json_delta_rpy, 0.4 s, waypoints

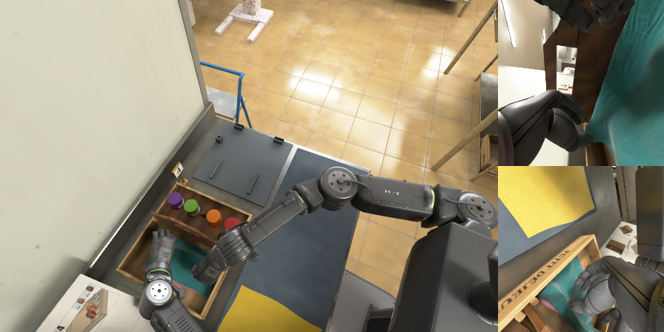R 591 183 71, 51 -24 -83, -3 96 -29, 22, tips 13 22 105, 18 56 105, 3 57 105, -11 57 102, -23 58 92. L 753 204 69, 68 -12 -72, -14 95 -28, 22, tips 12 -22 104, 18 -57 106, 3 -57 105, -10 -57 102, -23 -58 92. Base. Camera 391 239 857, 29 -44 -85, -86 -51 -3

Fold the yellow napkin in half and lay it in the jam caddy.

{"right": {"position": {"x": -17.5, "y": 30.9, "z": 153.8}, "rotation": {"roll": 16.5, "pitch": 2.6, "yaw": 0.4}, "grip": 0.26, "thumb": {"thumb_x": 0.2, "thumb_y": -0.1, "thumb_z": 0.0}, "index": {"index_x": 0.0, "index_y": 0.1, "index_z": 0.0}, "middle": {"middle_x": 0.0, "middle_y": 0.1, "middle_z": 0.0}, "ring": {"ring_x": 0.0, "ring_y": 0.1, "ring_z": 0.0}, "little": {"little_x": 0.0, "little_y": 0.2, "little_z": 0.0}}, "left": {"position": {"x": -17.9, "y": 25.0, "z": 149.9}, "rotation": {"roll": 11.8, "pitch": 1.2, "yaw": 0.2}, "thumb": {"thumb_x": 0.1, "thumb_y": 0.2, "thumb_z": 0.0}, "index": {"index_x": 0.0, "index_y": -0.1, "index_z": 0.0}, "middle": {"middle_x": 0.0, "middle_y": -0.1, "middle_z": 0.0}, "ring": {"ring_x": 0.0, "ring_y": -0.1, "ring_z": 0.0}, "little": {"little_x": 0.0, "little_y": -0.2, "little_z": 0.0}}, "base": {"forward": 0.1, "left": -0.1, "turn_left": 0.0}}
